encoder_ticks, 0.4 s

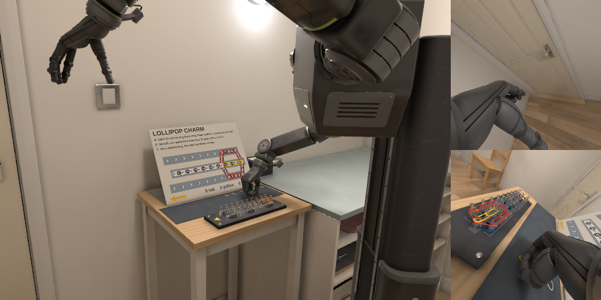R joints -40 38 27 84 94 -58 -84, 219 -470 7, -5 6 -100, 80 60 0, 0, tips 15 34 91, 16 42 92, 5 36 56, -8 34 50, -18 33 45. L joints 123 28 -112 98 83 -67 72, 569 70 461, 0 0 -100, -100 0 0, 81, tips 13 10 103, 18 -89 104, 3 -89 105, -11 -90 102, -24 -88 86. Torso joints 859. Base. Camera 238 682 466, 7 -97 -23, -100 -8 1
1588,2482,2350,3006,3113,1389,1096,0,15,34,91,16,42,92,5,36,56,-8,34,50,-18,33,45,3453,2364,772,3165,2993,1285,2872,81,13,10,103,18,-89,104,3,-89,105,-11,-90,102,-24,-88,86,859,0,0,2048

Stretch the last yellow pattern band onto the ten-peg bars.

1591,2486,2344,3023,3104,1395,1120,0,15,39,88,17,38,89,5,37,55,-8,34,49,-18,34,44,3453,2364,772,3165,2993,1285,2872,81,13,10,103,18,-89,104,3,-89,105,-11,-90,102,-24,-88,86,859,0,0,2048
